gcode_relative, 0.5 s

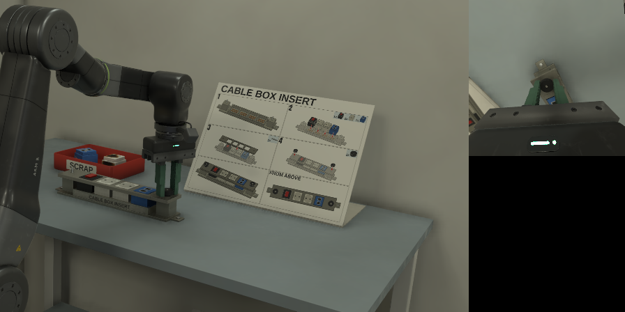R 463 282 914, 0 0 -100, -96 -29 0, 25. Base. Camera 30 -1039 1352, 39 89 -24, 92 -39 8

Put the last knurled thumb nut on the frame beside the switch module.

G91 G1 X0.4 Y0.3 Z5.5 A0.0 B0.3 C0.2 S42.4
